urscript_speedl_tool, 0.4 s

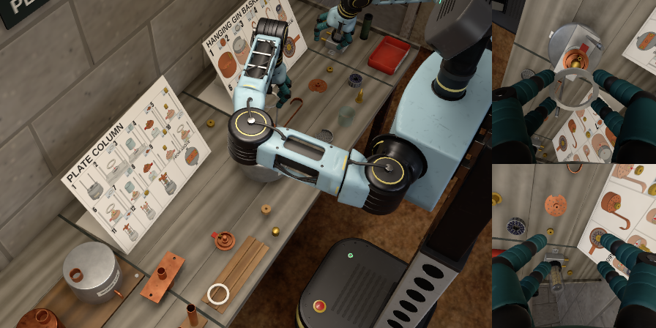R 262 1114 1264, -21 94 25, -94 -27 22, 58, tips 19 -37 131, 19 37 131, -19 37 131, -19 -37 131. L 64 1061 963, 1 100 -1, -100 1 8, 40, tips 19 28 131, 19 -29 131, -19 -29 131, -19 28 131. Base. Camera 1358, 0 82 58, 100 0 0

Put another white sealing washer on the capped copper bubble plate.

speedl(in_tool([0.001, 0.001, 0.000, 0.00, 0.00, 0.00]), a=5) # right
rq_move(122) # right
set_thumb([0.000, 0.000, 0.000]) # right
set_index([0.000, 0.000, 0.000]) # right
set_middle([0.000, 0.000, 0.000]) # right
set_ring([0.000, 0.000, 0.000]) # right
speedl(in_tool([-0.001, 0.001, 0.177, 0.00, 0.00, 0.00]), a=5) # left
rq_move(197) # left
set_thumb([-0.002, 0.004, 0.002]) # left
set_index([0.003, 0.000, 0.000]) # left
set_middle([0.003, 0.001, 0.000]) # left
set_ring([0.003, 0.001, 0.000]) # left
set_base([0.000, 0.000, 0.000])
